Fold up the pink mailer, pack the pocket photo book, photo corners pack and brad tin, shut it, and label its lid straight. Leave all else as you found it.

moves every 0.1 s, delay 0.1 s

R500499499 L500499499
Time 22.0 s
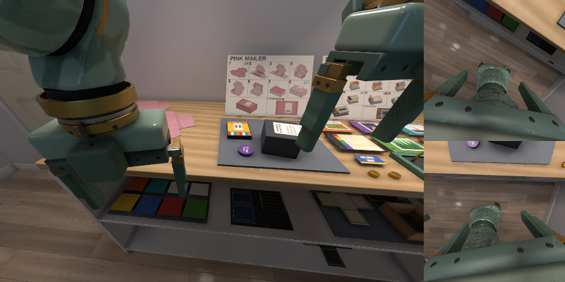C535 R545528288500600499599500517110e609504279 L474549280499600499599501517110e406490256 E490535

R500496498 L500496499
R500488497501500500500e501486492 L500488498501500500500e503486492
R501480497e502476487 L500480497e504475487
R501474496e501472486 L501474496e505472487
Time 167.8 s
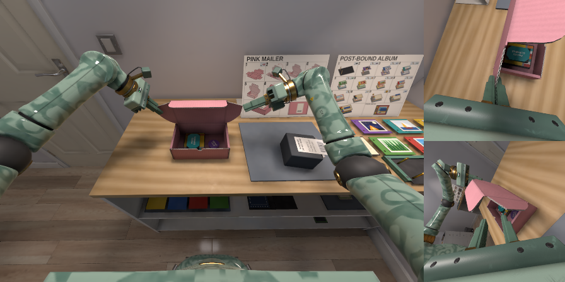C549 R531578355414551495532561573030e590574291 L450587364547585523505523403002e393557288 E500549

R514505507525486481500
R514505508525486481500
R513505509524486482500e495494505
R513506509524485482500e494499503
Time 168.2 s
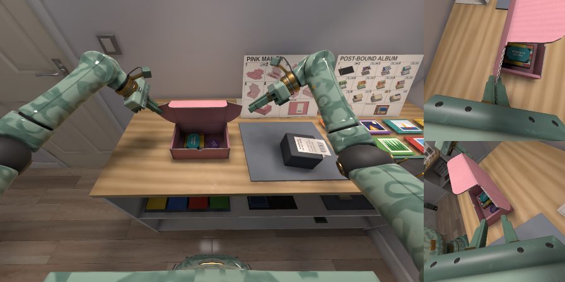C549 R537581359431573501524521595030e589570294 L450587364547585523505523403002e393557288 E500549

R512506510524485482500
R509508510524486483500
R498513510521489485500
R487517510516492488500
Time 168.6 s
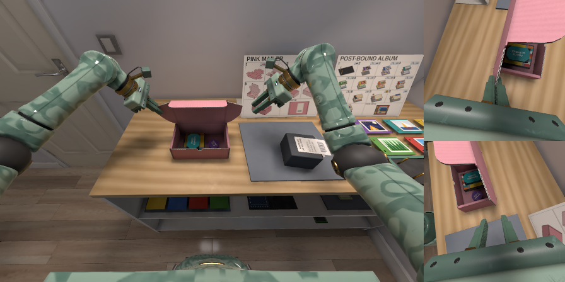C549 R540585364449585516503483599030e586572294 L450587364547585523505523403002e393557288 E500549

R488512506509495494500
R495504502503498498500
R500500499
hold
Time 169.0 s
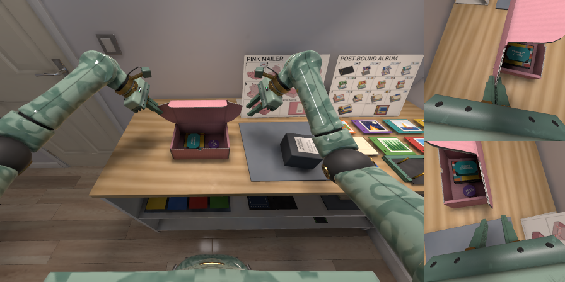C549 R538588365453586520497476597030e583574294 L450587364547585523505523403002e393556288 E500549

R497500499500501500510
R489500500500502501500
R480500499499503501500
R476500499499503501500
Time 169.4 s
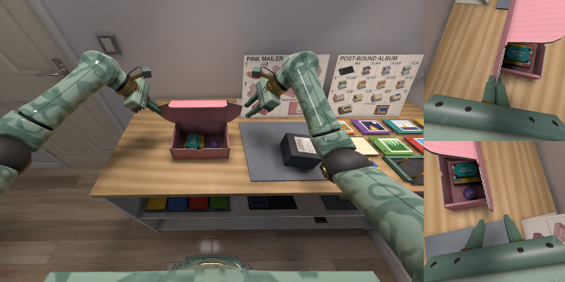C549 R533589365453586521500476597040e581575294 L450587364547585523505523403002e393556288 E500549

R477499499500503501500e485503502
R486500499500502501500
hold
R500499500
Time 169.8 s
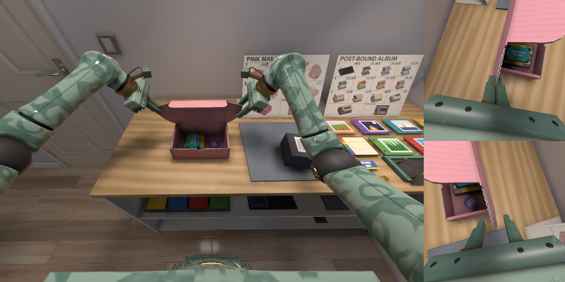C549 R527589365453585522503477597040e577576295 L450587364547585523505523403002e394557288 E500549

hold
R499499500500500500460
hold
hold
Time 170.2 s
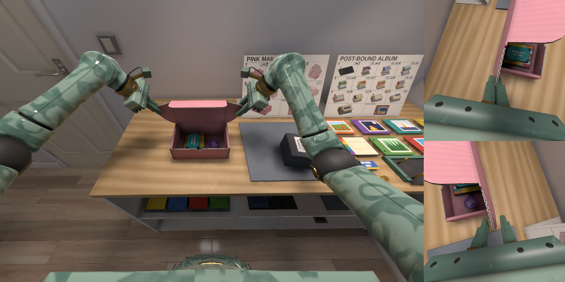C549 R527589365452585522503477597003e576576295 L450587364547585523505523403002e393557288 E500549

hold
hold
hold
R499501491502518504500 L501501492501482496500
R498504484503536509500 L503504484502464492500
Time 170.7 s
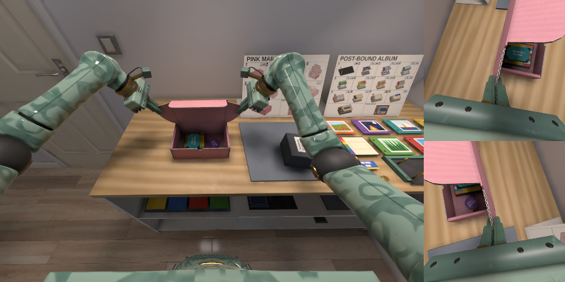C549 R526589364453584527513477596002e578579292 L451588363546584529516524404002e391557285 E500549

R494505479504542511500e504541468 L506506478503458490500
R492505481503542511500e492536471 L508507480503459489500
R489507483504542512500e482534471 L511509483504459488500
R487508485506541513500e472532471 L514509485505459488500
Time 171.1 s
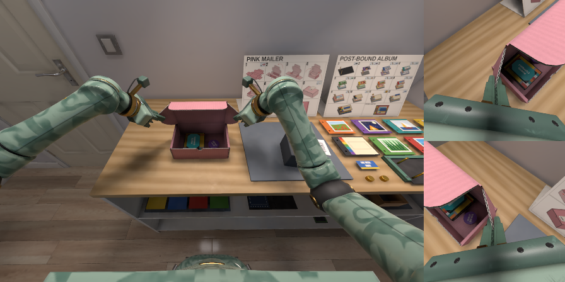C549 R523592356467574559572479566002e576595279 L454590355532574560573521435002e383562275 E500549

R485508486506540515500e463528472 L516509486506459487500
R483508489507539515500e458523474 L517510489507461486500
R483508492508535515500e461517476 L516510492509465485500
R485508493508530514500e469511479 L515510494509470486500
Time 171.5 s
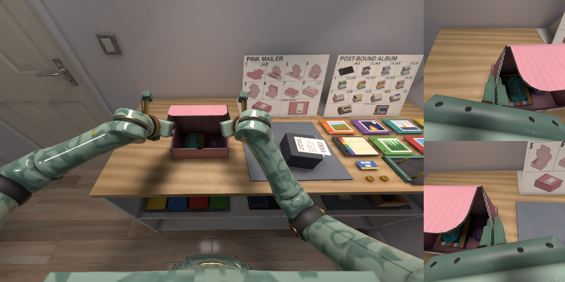C549 R517594351493561579599494514002e560605268 L461592350506561579599506489002e393575278 E500549

R488510495509522511500e483509482 L512512495510478489500
R493510497511513507500 L508512497512486494500
R497510496511505503500 L504511496511494497500
R499510495511501501500 L501512496511498500500
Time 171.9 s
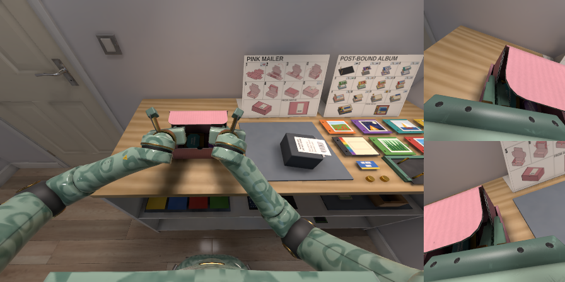C549 R513598349505546589599507491002e559609261 L464596348494546588599493511002e401586276 E500549

R499511495511500500500 L500512496512500501500
R499511496511500500500 L499512496512500501500
R500511496511498499500 L499512497512501502500
R501510497510497497500 L498511498511501503500
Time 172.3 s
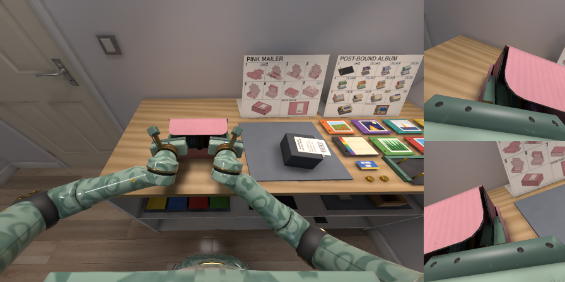C549 R513603348504527596599508493002e568610257 L465601346494528596599492508002e399588271 E500549

R500507498506498498500 L499508498506501503500
Re505499501
hold
hold
